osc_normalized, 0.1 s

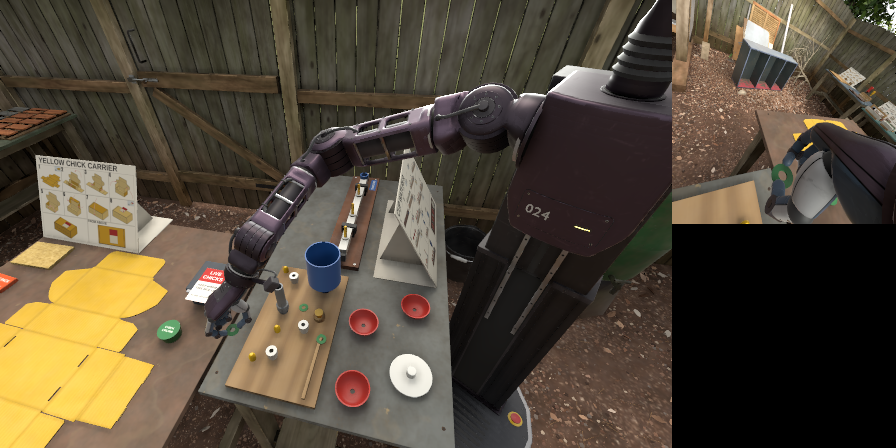R 536 -389 191, 5 14 -99, 96 -27 1, 11, tips 14 22 91, 15 54 92, 5 38 53, -8 36 47, -18 35 43. Base. Camera 622 4 758, -54 -54 -65, -69 73 -3

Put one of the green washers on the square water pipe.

[-0.080, -0.012, 0.111, 0.009, -0.010, 0.041, 1.00, 0.000, 0.000, 0.000, 0.000, 0.000, 0.000, 0.000, 0.000, 0.000, 0.000, 0.000, 0.000, 0.000, 0.000, 0.000, 0.000, 0.000, 0.000]
